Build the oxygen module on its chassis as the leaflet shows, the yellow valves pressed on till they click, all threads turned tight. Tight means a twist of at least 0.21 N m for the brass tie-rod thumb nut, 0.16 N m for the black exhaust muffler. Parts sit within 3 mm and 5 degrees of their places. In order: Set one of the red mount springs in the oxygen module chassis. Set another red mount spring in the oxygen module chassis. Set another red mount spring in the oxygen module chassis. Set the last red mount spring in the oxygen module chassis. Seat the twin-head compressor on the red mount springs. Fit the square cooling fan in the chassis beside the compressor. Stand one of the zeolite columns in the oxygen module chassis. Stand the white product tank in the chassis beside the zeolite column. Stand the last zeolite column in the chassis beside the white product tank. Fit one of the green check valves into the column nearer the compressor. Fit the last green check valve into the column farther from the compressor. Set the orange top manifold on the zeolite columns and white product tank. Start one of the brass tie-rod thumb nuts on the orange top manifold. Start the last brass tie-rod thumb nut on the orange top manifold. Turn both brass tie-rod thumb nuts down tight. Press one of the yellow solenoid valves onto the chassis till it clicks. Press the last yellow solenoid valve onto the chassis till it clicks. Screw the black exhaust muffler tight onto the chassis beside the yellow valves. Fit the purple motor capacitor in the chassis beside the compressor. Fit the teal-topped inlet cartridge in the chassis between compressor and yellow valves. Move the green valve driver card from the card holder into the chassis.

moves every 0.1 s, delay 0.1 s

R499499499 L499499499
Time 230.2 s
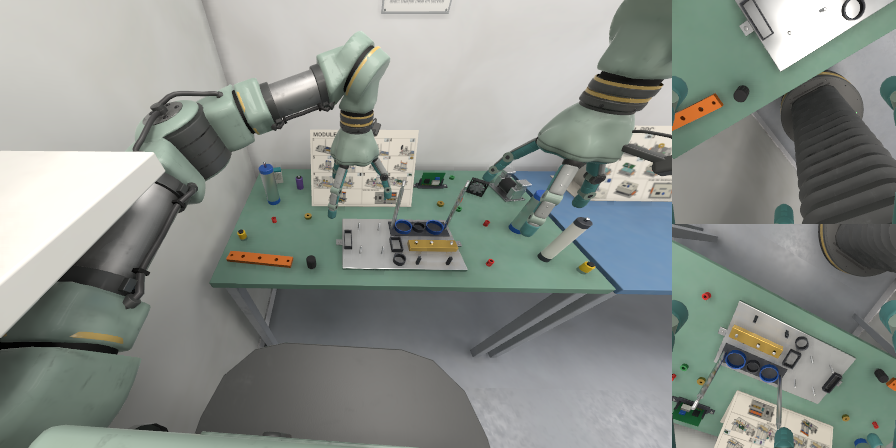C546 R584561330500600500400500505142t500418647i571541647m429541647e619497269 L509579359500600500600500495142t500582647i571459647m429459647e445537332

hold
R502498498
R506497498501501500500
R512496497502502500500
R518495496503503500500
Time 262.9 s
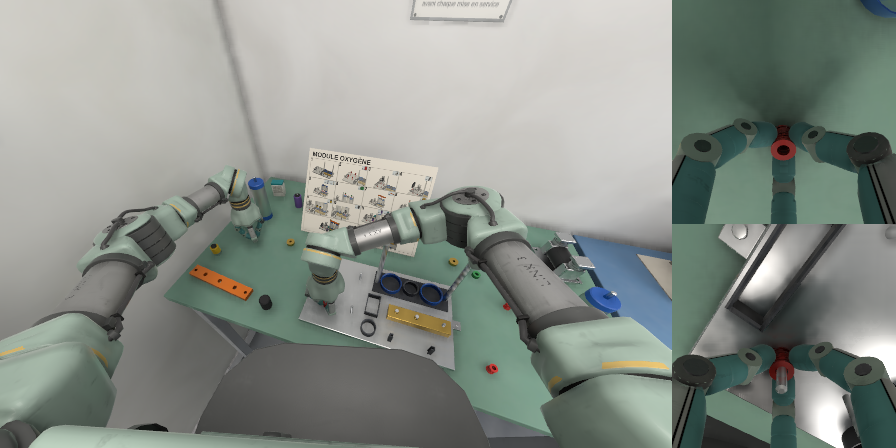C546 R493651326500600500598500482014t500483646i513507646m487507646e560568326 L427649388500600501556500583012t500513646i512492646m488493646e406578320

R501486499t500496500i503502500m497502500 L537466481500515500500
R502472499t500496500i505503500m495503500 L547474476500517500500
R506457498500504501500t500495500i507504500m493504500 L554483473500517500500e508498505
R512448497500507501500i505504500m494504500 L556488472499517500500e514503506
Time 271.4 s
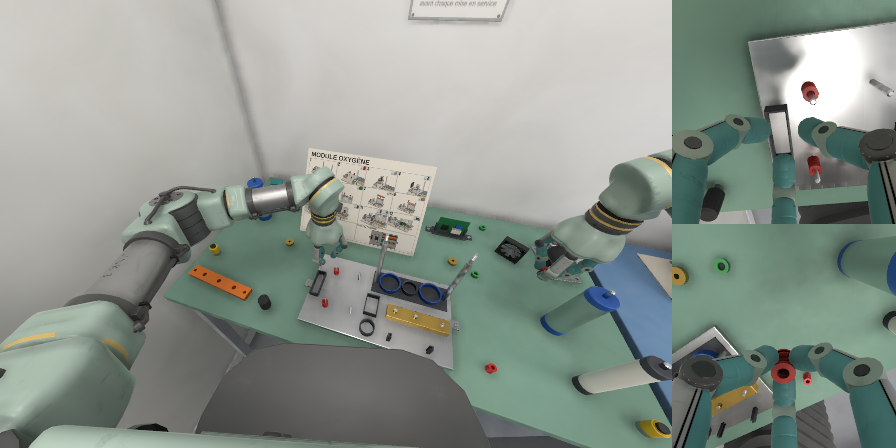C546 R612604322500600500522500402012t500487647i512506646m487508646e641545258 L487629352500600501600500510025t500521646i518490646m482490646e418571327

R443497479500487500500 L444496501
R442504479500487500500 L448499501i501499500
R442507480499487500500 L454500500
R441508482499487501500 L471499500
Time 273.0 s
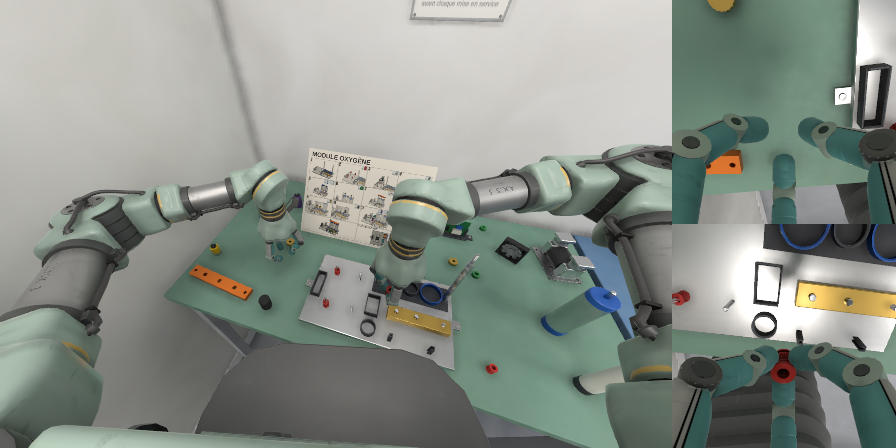C546 R524615317500600500579500439012t500487646i512506646m487507646e590546319 L462628353500600500600500510026t500521646i519489646m482490646e401568320

R463540508500487500500
R475543506501489501500
R486540503501490501500
R495533500501493501500
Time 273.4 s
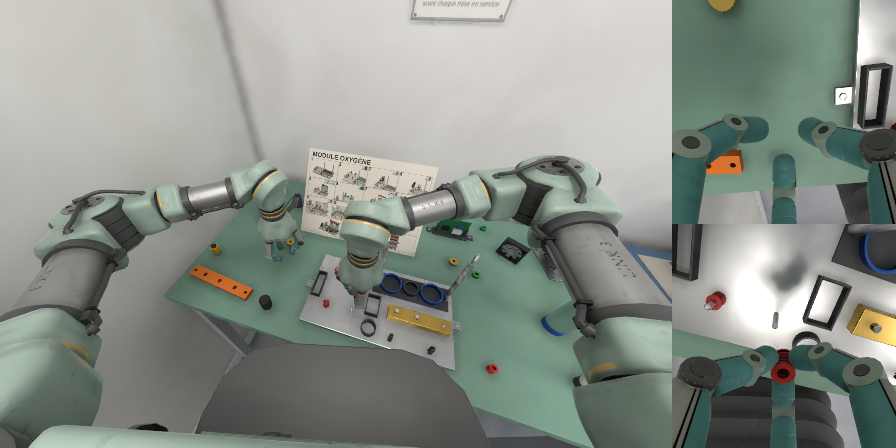C546 R511630320501600500588499452012t500487646i512506646m487507646e579556324 L463628353500600500600500510026t500521646i519489646m482490646e401568319

R499526499500495501500
R500515499
R500506499500499500500
hold
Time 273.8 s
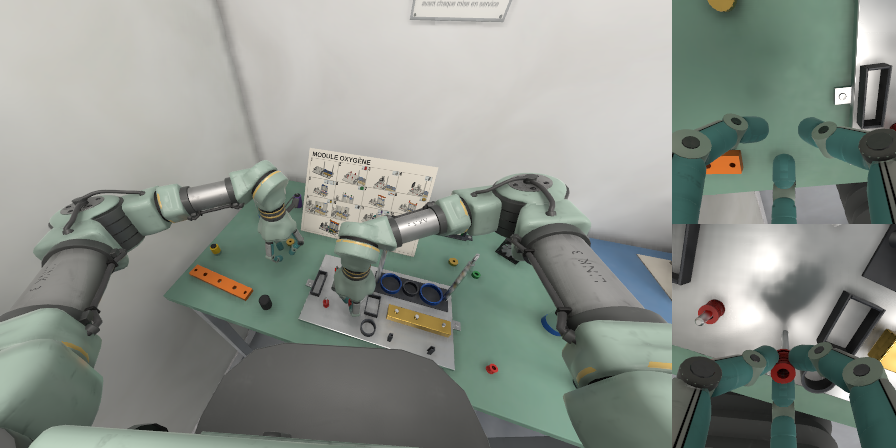C546 R510639321500600499591500458012t500487646i512506646m487507646e577561324 L462628353500600500600500510026t500521646i519489646m482490646e401568320

R501498499
hold
hold
hold
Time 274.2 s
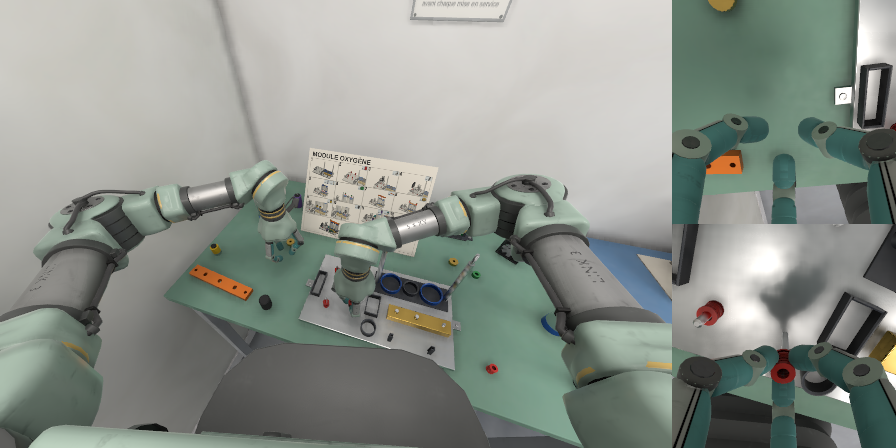C546 R510639321500600500591500458012t500487646i512506646m487507646e577561324 L462628353500600500600500510026t500521646i519489646m482490646e401568320

L502498499
R502499499 L503498499
hold
hold
hold
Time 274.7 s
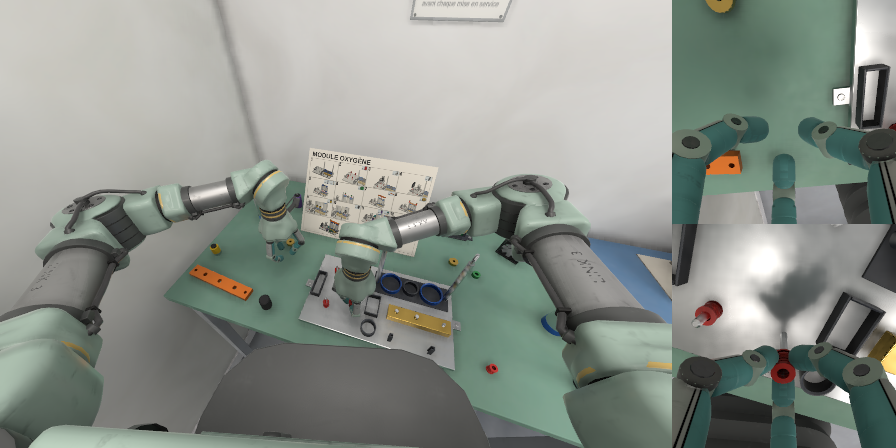C546 R510639321500600500591500458012t500487646i512506646m487507646e578561324 L463628353500600500600500510026t500521646i519489646m482490646e401568320

R501500498
hold
R500501498
R500502499
R500504499
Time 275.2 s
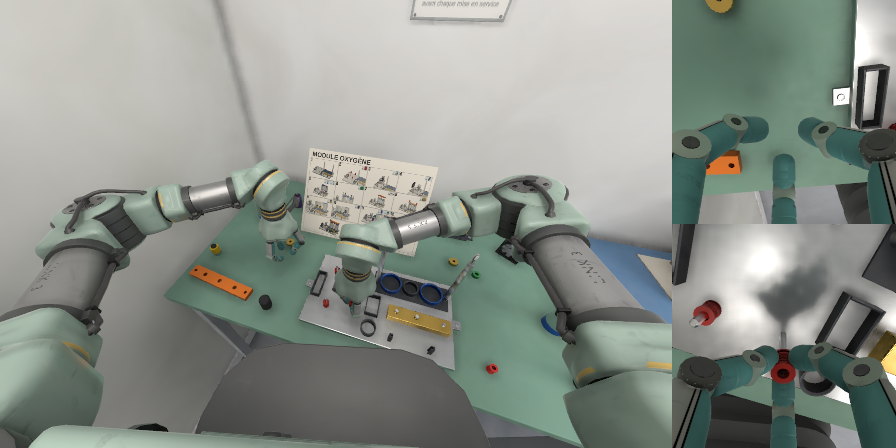C546 R510640320500600500591500458012t500487646i512506646m487507646e577561324 L463628353500600500600500510026t500521646i519489646m482490646e401568320

R501506499
R501510499
R501513499
R501516498
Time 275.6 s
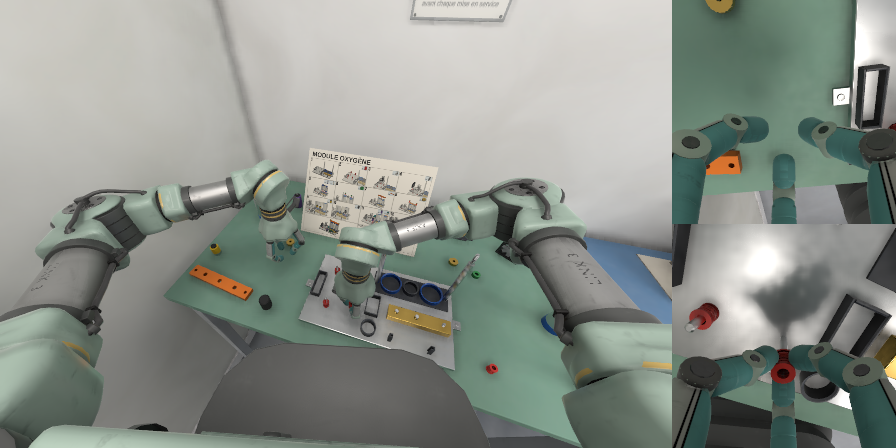C546 R510643321500600500591500458012t500487646i512506646m487507646e577564323 L463628353500600500600500510026t500521646i519489646m482490646e401568320

R501516499
R500515499
R500512499
R501507499
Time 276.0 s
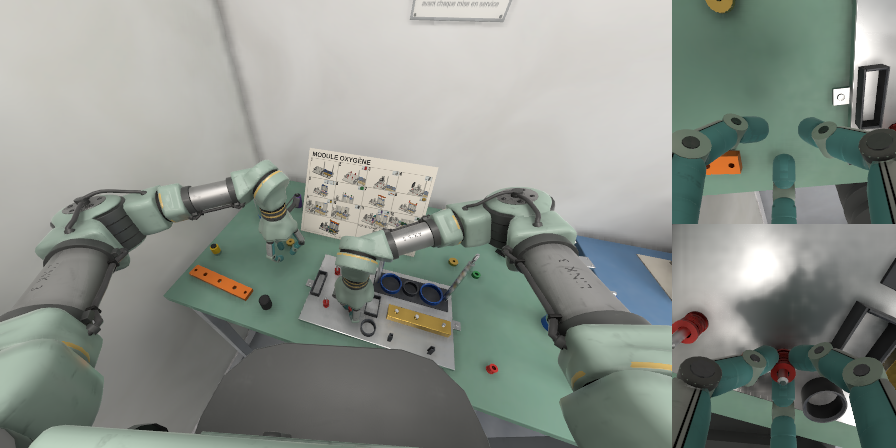C546 R510649321500600500591500458012t500487646i512506646m487507646e576568323 L463628353500600500600500510026t500521646i519489646m482490646e401568320

hold
hold
hold
Rt500507497i493494496m508495496
Rt500501500i499500500m501500500
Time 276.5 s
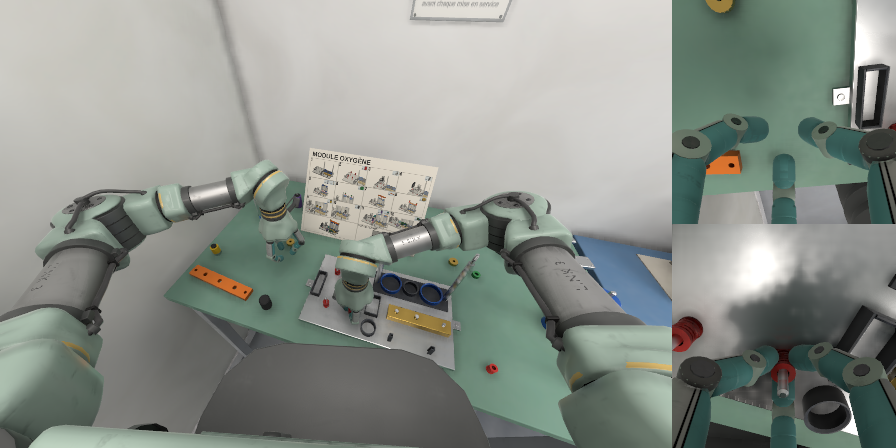C546 R510650321500600500591500458015t500485647i513507647m486508647e577569323 L463628353500600500600500510026t500521646i519489646m482490646e401568320

Rt500499500i501501500m499501500
Rt500498500i502501500m498501500
Rt500496499i503501499m497501499
Ri503501500m497502500
Rt500497500i503502500m498501500
Rm499501500
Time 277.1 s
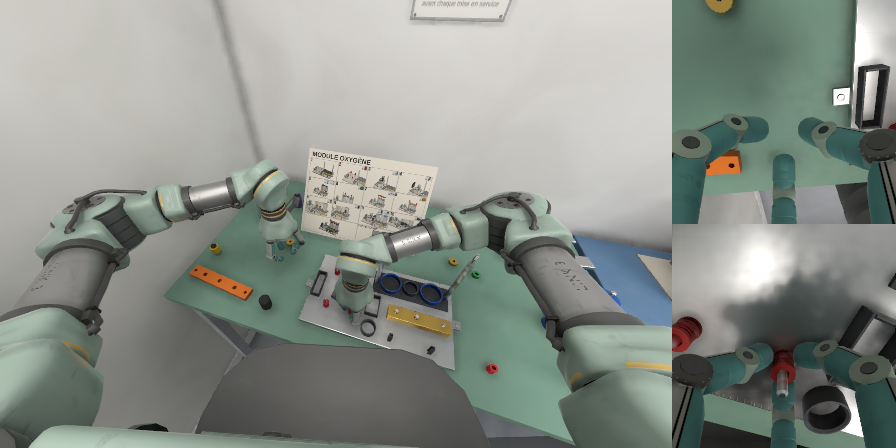C546 R511651321500600500591500458022t500481646i517509646m483510647e577569323 L463628353500600500600500510026t500521646i519489646m482490646e401568320

hold
Rt500499500i501501500
R500494498
R500486498
R501476499
R502467499
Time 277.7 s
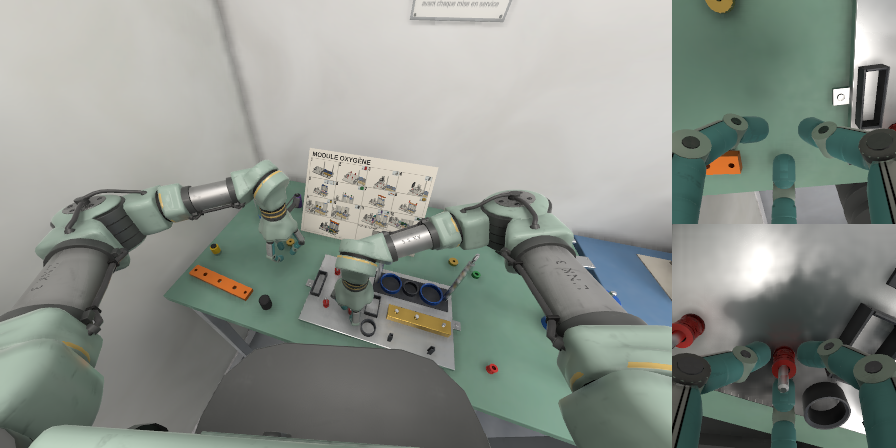C546 R510648320500600500591500458024t500480646i517510646m483510646e577566323 L463628353500600500600500510026t500521646i519489646m482490646e401568320

R509464495t500491500i507504500m492505500
R520466487t500483500i515509500m485509500
R532473481t500477500i521512500m479512500 L504499494500502500500t500504500i503498500m496498500
R539481477t500475500i523513500m477513500 L511499485500505500500
